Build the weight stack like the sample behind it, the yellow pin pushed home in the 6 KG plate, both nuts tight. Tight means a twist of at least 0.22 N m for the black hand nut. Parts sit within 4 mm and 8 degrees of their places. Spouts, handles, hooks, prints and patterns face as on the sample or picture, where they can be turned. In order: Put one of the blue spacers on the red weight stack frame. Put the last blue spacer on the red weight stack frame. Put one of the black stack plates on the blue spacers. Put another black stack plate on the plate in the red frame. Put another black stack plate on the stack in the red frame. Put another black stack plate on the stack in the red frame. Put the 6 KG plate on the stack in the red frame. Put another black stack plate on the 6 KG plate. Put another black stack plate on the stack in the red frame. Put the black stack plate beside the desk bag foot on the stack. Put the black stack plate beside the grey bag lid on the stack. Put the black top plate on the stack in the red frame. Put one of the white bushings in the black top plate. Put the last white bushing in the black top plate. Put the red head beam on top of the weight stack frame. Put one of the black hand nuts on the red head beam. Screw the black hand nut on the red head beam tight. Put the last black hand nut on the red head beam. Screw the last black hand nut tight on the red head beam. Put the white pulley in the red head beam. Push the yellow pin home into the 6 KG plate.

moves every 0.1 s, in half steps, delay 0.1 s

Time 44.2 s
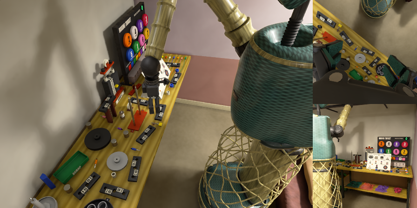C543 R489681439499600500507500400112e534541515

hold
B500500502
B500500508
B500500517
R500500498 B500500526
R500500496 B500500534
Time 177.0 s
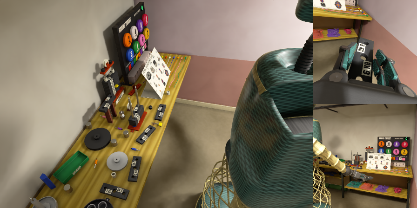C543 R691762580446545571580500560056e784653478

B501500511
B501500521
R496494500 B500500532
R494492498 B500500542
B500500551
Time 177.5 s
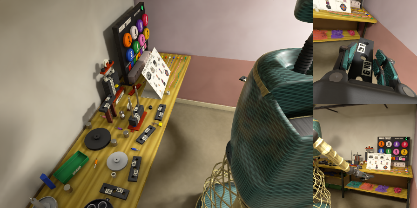C543 R676762585441545567575500566056e778653487

B500500559
R496496500 B500500566
B500500572
B500500576
B500500579
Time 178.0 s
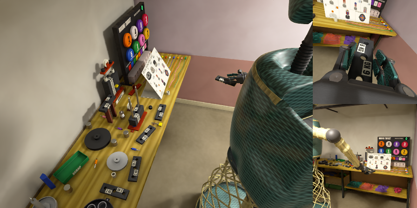C543 R627762593427545551557500582056e750653520

B500500580
B500500580
R500492496 B500500579
B500500575
B500500570
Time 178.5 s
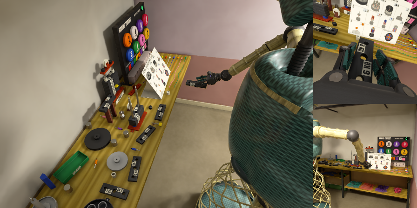C543 R565762585415545527530500595056e705653553

B500500565
B500500558
R504494498 B500500550
B500500541
B500500532
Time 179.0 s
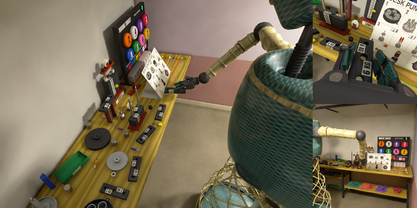C543 R523762568411545508509500600056e664653568

R504494498 B500500521
B500500510
R506492500
hold
hold
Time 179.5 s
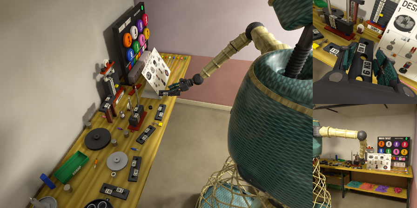C543 R514762563411545503503500600056e652653570

hold
R490484490500492502500
R481472483500482502500
R477466481502478502500e500498500
R477466481502478502500e480478503
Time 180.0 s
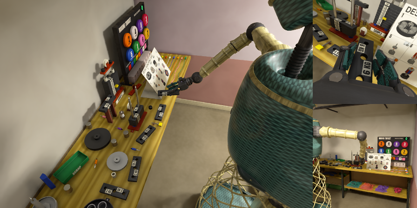C543 R511759561411545495495500600056e653654570

R473462481500478502500
R471462479500478500500
R467456474502474500500
R457442468502466502500e414420498
R448428461500458500500e412420492
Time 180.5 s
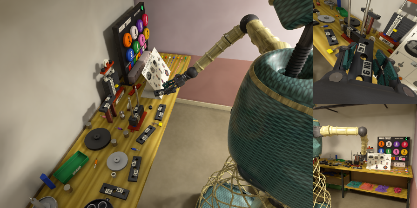C543 R504750556414545476472499596056e640641571

R440416453500454500500e397414483
R432404449502452500500e377402470
R423400444502452500500e372408460
R415404442500454500500
R407412441500456502500
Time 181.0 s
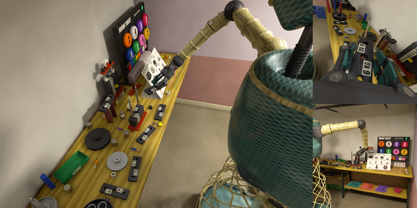C543 R486728543433546442434499575056e611617565

R401418443500458502500
R397428443500458502500
R389436441500458502500
R394456445500464502500
R408480452498470502500
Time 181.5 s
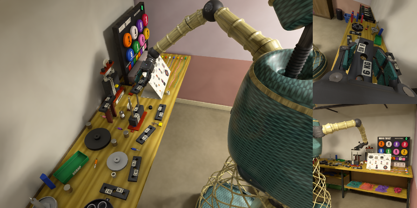C543 R459710528462547420410499543056e576609549

R437502467498478502500
R467518484498490502500
R488516495
R500506500
R502494500500500502500
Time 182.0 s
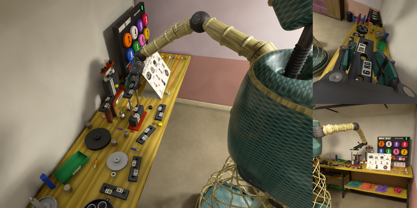C543 R447713522473546415405499530056e558620539

hold
R500494498
R502500502498500500500
R504510502496500500500
R504520502
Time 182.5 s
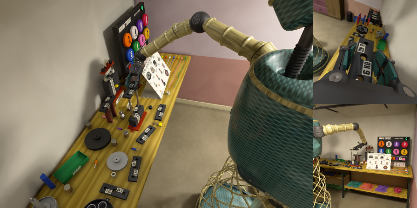C543 R447713523473546415405499530056e557620539

R502530500
R500534500
R500534498
R502536498
R502540498
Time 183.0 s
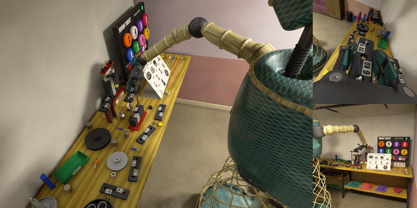C543 R447723523473545415405499530056e556628539

R500546498
R500548500
R502550500
R502552500
R502550498
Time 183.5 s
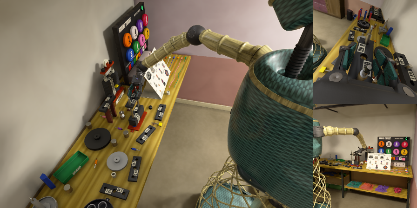C543 R447737523473545415405499530056e553639538

R500548498
R500550498
R500550498
R502550500
R502550500
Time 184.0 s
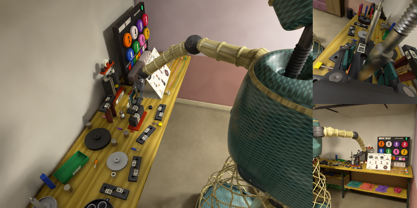C543 R447752523473545415404499530056e551652535

R502550500
R500548498
R500538498
R502526500
R502512500
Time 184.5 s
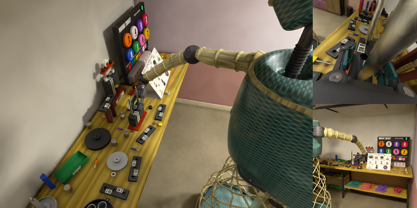C543 R447766523473545415405499530056e549666531

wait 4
R500498498500500500510
R500498498500500500506
hold
hold
hold
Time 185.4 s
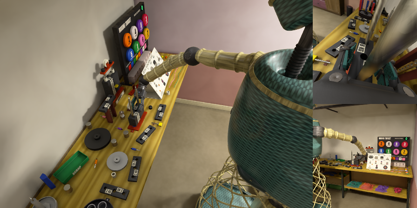C543 R447767523473545415405499530056e549669530

hold
hold
hold
R500494500
R500480500
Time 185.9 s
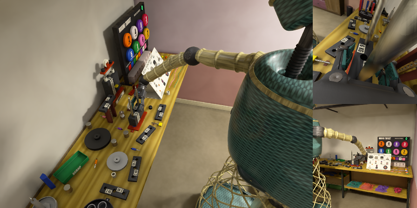C543 R447767523473545415405499530062e549668530

R500460500
R502444500
R502432500
R500426500
R500416500
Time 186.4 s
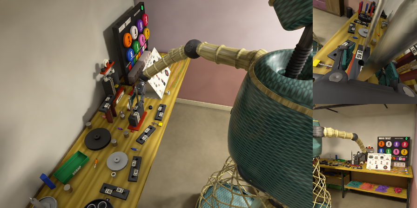C543 R447755523473545415405499530062e550656534

R500398500
R500382500
R500376498
R500382500
R500390500
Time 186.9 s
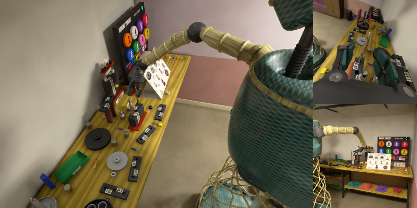C543 R447728523473546415405499530062e555632539

R500412500
R500442500
R500468500
hold
hold
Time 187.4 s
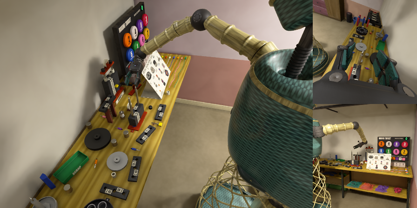C543 R447708523473546415405499530062e558617539

hold
R500498498
B501500503
B502500512
B505500524
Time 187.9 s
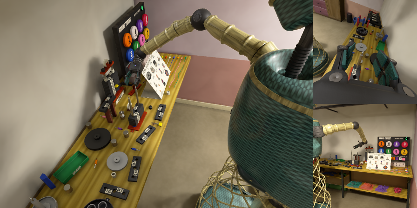C543 R447707522473545415404499530062e558617539

R494502496 B508500537
B510500548
R494502494 B511501558
B513501566
B515501571
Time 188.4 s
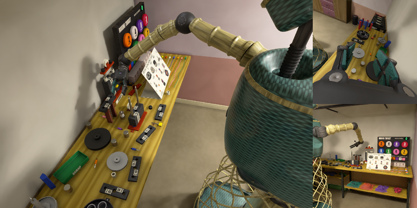C543 R424707497486545412401499515062e532617530

B516501574
R498500498500498500500 B516501578
B516501577
B515501574
B514501568
